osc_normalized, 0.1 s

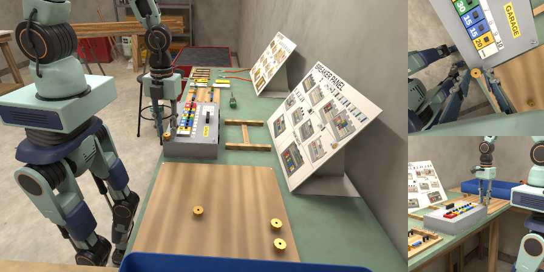R 328 44 92, 0 0 -100, 100 -7 0, 34. Base. Camera 580 -583 486, -17 83 -53, 98 21 1

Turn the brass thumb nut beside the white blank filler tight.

[-0.002, 0.000, 0.001, 0.003, 0.005, 0.356, 0.51, 0.000, 0.000, 0.000]
